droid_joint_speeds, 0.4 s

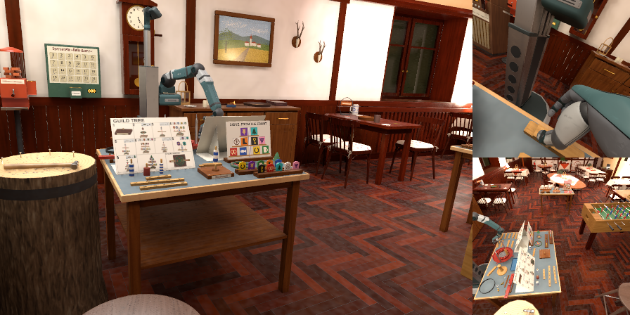R joints 67 68 81 71 -151, 190 -385 819, -32 0 -95, 0 100 0, 19, tips 15 23 124, 15 71 125, 6 44 74. Torso joints 724. Base. Camera -746 -2682 1311, 46 85 -25, 89 -46 5

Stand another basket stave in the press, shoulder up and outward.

[0.02, 0.16, -0.13, -0.02, 0.00, 0.80, 0.000, 0.000, 0.000, 0.000, 0.000, 0.000, 0.000, 0.000, 0.000, 0.000, 0.000, 0.000, 0.000]
